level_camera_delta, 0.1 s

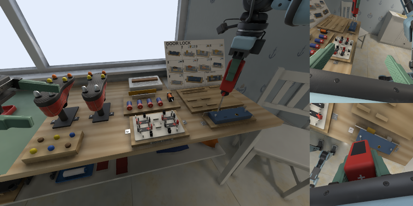R 269 169 398, 0 100 0, 66 0 75, 42. L -238 147 206, 94 26 22, 23 -1 -97, 110. Base. Camera 397, 0 59 81, 100 0 0

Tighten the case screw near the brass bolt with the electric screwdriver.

R497499499500500500490 L500500500 B500500500
